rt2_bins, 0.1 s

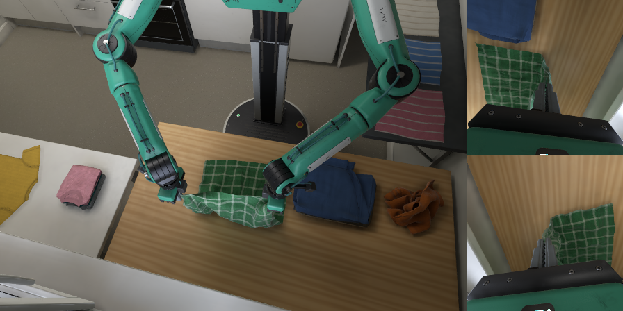R 743 -157 1029, 9 0 -100, -100 -3 -9, 2. L 702 171 1029, 9 1 -100, 100 3 9, 3. Base. Camera 981 189 1984, -40 -19 -90, -24 97 -9

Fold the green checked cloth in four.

0 118 128 127 128 124 129 255 119 128 126 128 124 129 241 128 128 128
